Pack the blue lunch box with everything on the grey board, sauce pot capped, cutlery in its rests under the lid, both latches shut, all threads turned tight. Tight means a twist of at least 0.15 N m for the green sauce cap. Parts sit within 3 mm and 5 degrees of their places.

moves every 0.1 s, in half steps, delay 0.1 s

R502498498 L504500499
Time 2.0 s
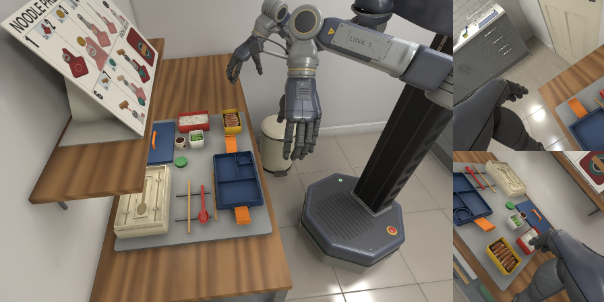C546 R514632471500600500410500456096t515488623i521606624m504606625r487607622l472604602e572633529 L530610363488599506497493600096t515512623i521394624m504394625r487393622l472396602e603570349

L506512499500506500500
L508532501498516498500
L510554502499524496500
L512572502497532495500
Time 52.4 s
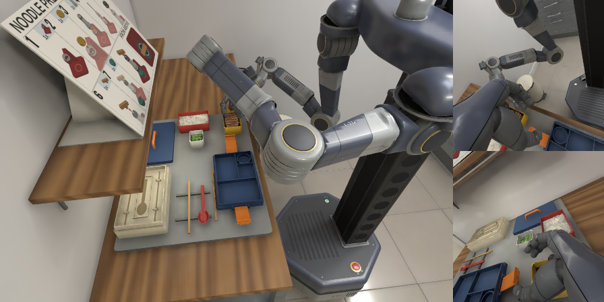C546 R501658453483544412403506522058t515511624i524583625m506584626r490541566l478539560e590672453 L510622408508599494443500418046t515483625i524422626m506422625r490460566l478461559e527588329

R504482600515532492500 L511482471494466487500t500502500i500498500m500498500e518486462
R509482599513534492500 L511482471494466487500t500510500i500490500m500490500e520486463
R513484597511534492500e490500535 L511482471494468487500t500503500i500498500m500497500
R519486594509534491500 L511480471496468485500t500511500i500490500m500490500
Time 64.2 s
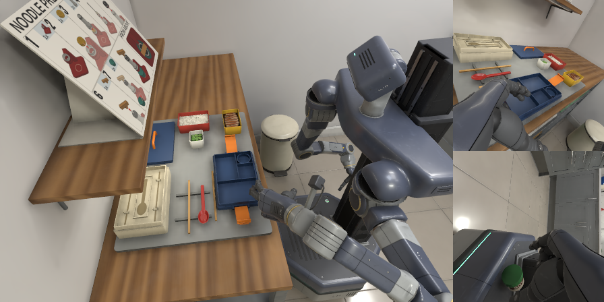C546 R652807456459574447579500439060t515496625i516598626m506543574r490540566l479539560e582737477 L528659361520557580597500475088t515505625i524402626m506402626r490460566l478461559e604666280

R489520482495504503500t500506499i500493499l500500501
R488518484495504503500t500501500i500498500m500500499r500500499l500500499
R490516484498504502500t500500499i500501499m500501500r500501500l500500499
R492514489498504502500t500503500i500498500m500500501r500501500e503498509
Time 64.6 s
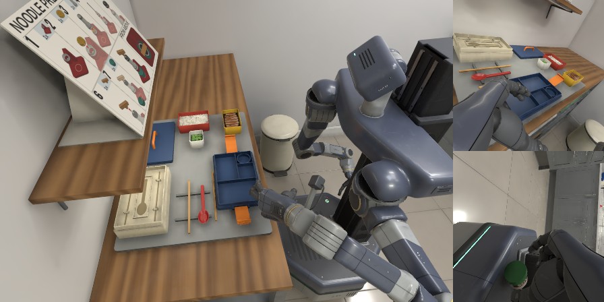C546 R649811452456571446578500437049t515503625i516590626m506543573r490540565l479539559e584737477 L528659361520557580597500475088t515505625i524402626m506402626r490460566l478461559e604666280

R495508493t500501499i500496499m500500501r500500501l500500501e502498511
R498504500t500504500i500497500
Ri500497500
Rt500511500i500491500m500500499r500500499l501500499
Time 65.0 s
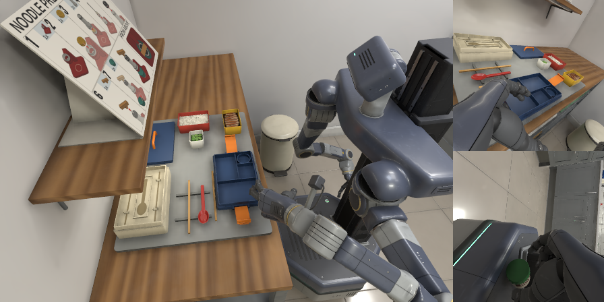C546 R648812450454571446577500436044t515506624i516587626m506544574r490540566l478539560e584737479 L528659361520557580597500475088t515505625i524402626m506402626r490460566l478461559e604667280

Rt500501500i500498500m500500499r500499500l501500500
Rt500509500i500491500r500500499l501500499
R500500498t500496500i500503500m500500501r500500501l500500501
Rm500500501
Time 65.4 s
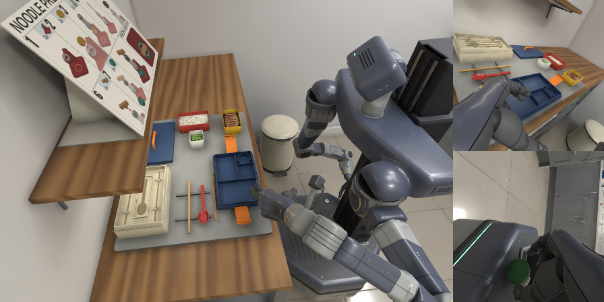C546 R648812450455571446577500436034t515513625i516580626m506544574r490540566l479539559e584737479 L528659361520557580597500475088t515505625i524402626m506402626r490460566l478461559e604667280

hold
hold
hold
R495508495500498500500
R488516488500496500500t500502500i500498500
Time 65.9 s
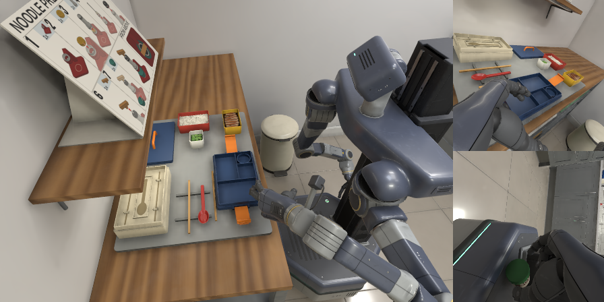C546 R648812450455571446577500436041t515508625i516585626m506544574r490540567l479539560e584737478 L528659361520557580597500475088t515505625i524402626m506402626r490460566l478461559e604667280

R486520486500496500500t500505500i500496500m500500499r500500499l500500499
R488518488500496500500t500502500i500498500m500500499
R493512493t500507500i500494500
Rt500499500i500501500m500500501
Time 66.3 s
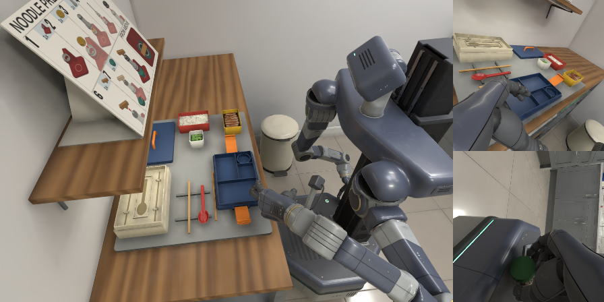C546 R645816447456571445579500438036t515512625i516582626m506544574r490540566l478539559e582738474 L528659361520557580597500475088t515505625i524402626m506402626r490460566l478461559e604667280

Rm500500501
Rt500502500i500496500
Rt500511500i500488500
hold
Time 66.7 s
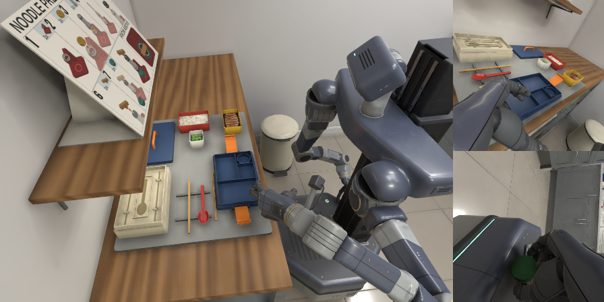C546 R645817447456571444579500438033t515513625i516579626m506544574r490540566l478539559e582738473 L528659361520557580597500475088t515505625i524402626m506402626r490460566l478461559e604667280

Rt500511500i500494500
Rt500503499i500494499m500500499
Rt501510498i501486497m500500497r500500498l501501498
Rt501518495i502478494r500500497
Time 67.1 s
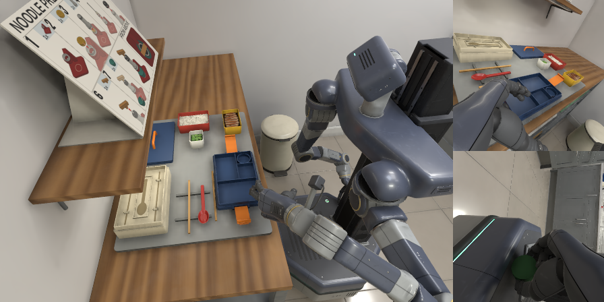C546 R645816447456571445579500438026t515518625i515574626m506544574r490540566l478539559e582738473 L528659361520557580597500475088t515505625i524402626m506402626r490460566l478461559e604667280

Rt502521495m500500497l501501497
Rt502523495i503479494m500500497r500500497
Rm500500497r500500497l500500498
Rt501522495m500500497l500500498
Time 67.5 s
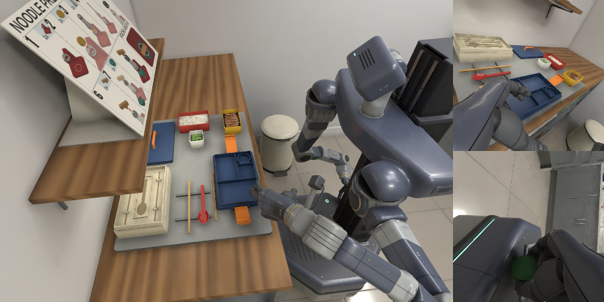C546 R645817447456571445579500438025t515518624i515572625m506544570r490540562l479540556e582738473 L528659361520557580597500475088t515505625i524402626m506402626r490460566l478461559e604667280

Rm500500497r500500497l500500498
hold
R500498500m500500497r500501497l500501498
R502488502
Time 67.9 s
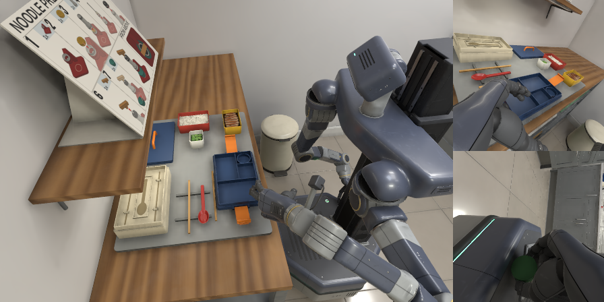C546 R645816447456571444579500438025t515518624i516572625m506544567r490540559l479540554e582738473 L528659361520557580597500475088t515505625i524402626m506402626r490460566l478461559e604667280

R505476507m500500497r500501498l500501498
R510466514
R515460519
R520458526m500501499r500501499l500501499
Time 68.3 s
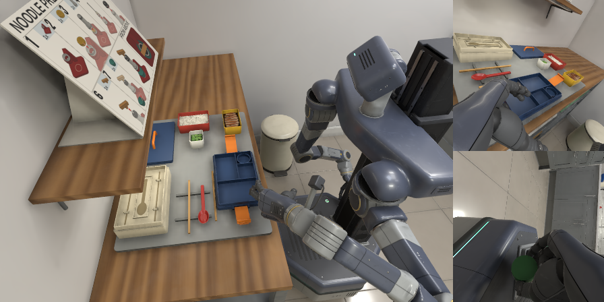C546 R647811449457571445579500438025t515518624i516572625m506544564r490541557l478541552e581738472 L528659361520557580597500475088t515505625i524402626m506402626r490460566l478461559e604667280

R524458528
R520462526
R515472521t502522496r499502499
R509484509
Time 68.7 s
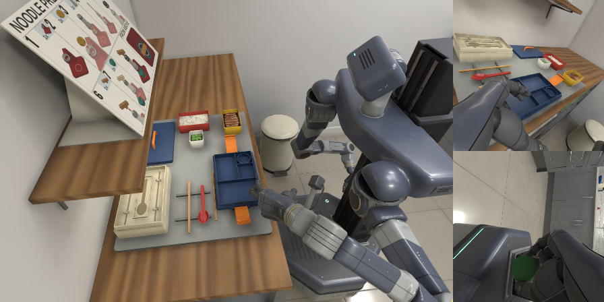C546 R651802455456571445579500438026t515518624i516572625m506545563r490542556l478542551e582737477 L528659361520557580597500475088t515505625i524402626m506402626r490460566l478461559e604667280

hold
R500500500
hold
hold
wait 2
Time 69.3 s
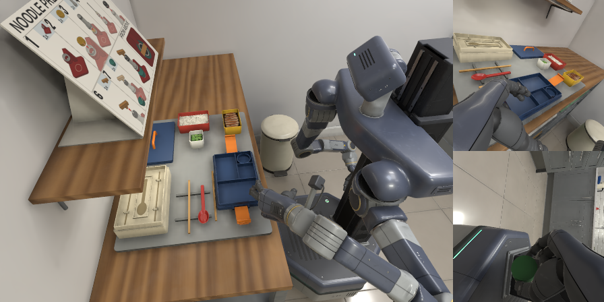C546 R652801455456571445579500438026t515518625i516572625m506545563r490543556l478542551e582737479 L528659361520557580597500475088t515505625i524402626m506402626r490460566l478461559e604667280

R500492500e499490504 L500492502e500492500
R500482500e499480504 L500482502e500482500
R500474502e500472502 L502474500e500474500
R500468500e500466500 L502466500e500468500
R500460500e500460500 L502458500e500460500
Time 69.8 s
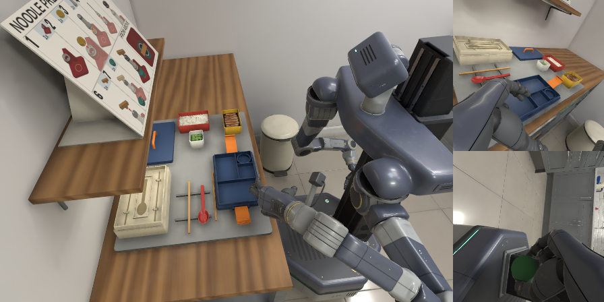C546 R651797455456571444579500438026t515518625i516572625m506545563r490543556l478542551e582733479 L528656361521557579597500475088t515505625i524402626m506402626r490460566l478461559e604663280

R500452500e498458498 L500452502e498454500
R500448500e498458498 L500448502e496452499
R502452500t503522495e498458498 L502450502e498454500
R502458500e500460500 L502456500e500458500
